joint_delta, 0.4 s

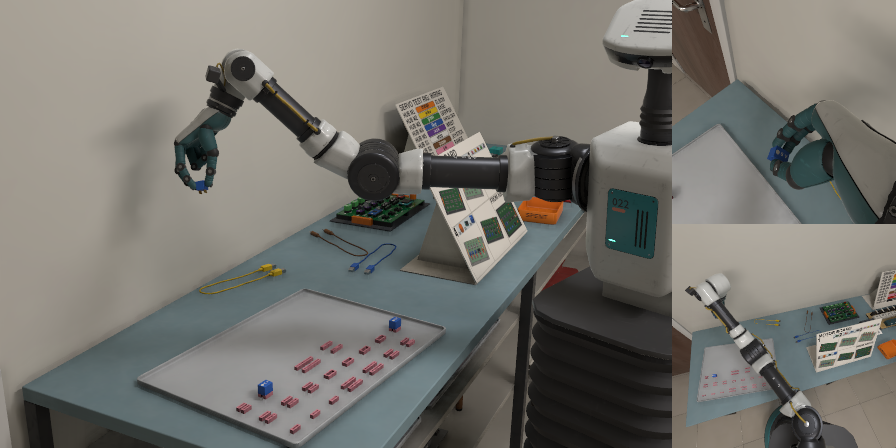R joints 86 49 50 21 -105 25, 496 -651 320, 14 38 -92, 59 -78 -23, 12, tips 15 34 125, 24 60 126, 6 61 125, -10 42 56, -22 42 51. Torso joints 280. Base. Camera 1335 578 722, -66 -68 -31, -72 70 0

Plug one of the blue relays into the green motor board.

R501501499500500499488t501510497i499495498m500496498r500500500l500500501 B466484496
